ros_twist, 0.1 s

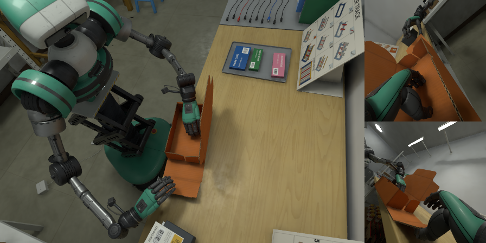R 495 -327 59, 40 71 -57, 31 48 82, 64, tips 15 7 125, 21 86 126, 4 86 126, -12 87 122, -28 89 109. L 506 -27 17, 15 2 -99, -22 98 -2, 62, tips 8 -11 124, 18 -89 125, 4 -86 125, -12 -87 122, -28 -89 109. Base. Camera 744 -468 889, -29 44 -85, 94 31 -15

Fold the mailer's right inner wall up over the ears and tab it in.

right_twist: {linear: {x: 0.026, y: 0.096, z: 0.155}, angular: {x: -0.19, y: -0.01, z: 0.38}}
right_gripper: {position: 0.064}
right_thumb: {thumb_x: 0.000, thumb_y: 0.000, thumb_z: 0.000}
right_index: {index_x: 0.000, index_y: 0.000, index_z: 0.000}
right_middle: {middle_x: 0.000, middle_y: 0.000, middle_z: 0.000}
right_ring: {ring_x: 0.000, ring_y: 0.000, ring_z: 0.000}
right_little: {little_x: 0.000, little_y: 0.000, little_z: 0.000}
left_twist: {linear: {x: 0.000, y: 0.000, z: 0.000}, angular: {x: 0.00, y: 0.00, z: 0.00}}
left_gripper: {position: 0.063}
left_thumb: {thumb_x: 0.000, thumb_y: 0.000, thumb_z: 0.000}
left_index: {index_x: 0.000, index_y: 0.000, index_z: 0.000}
left_middle: {middle_x: 0.000, middle_y: 0.000, middle_z: 0.000}
left_ring: {ring_x: 0.000, ring_y: 0.000, ring_z: 0.000}
left_little: {little_x: 0.000, little_y: 0.000, little_z: 0.000}
cmd_vel: {linear: {x: 0.000, y: 0.000}, angular: {z: 0.00}}
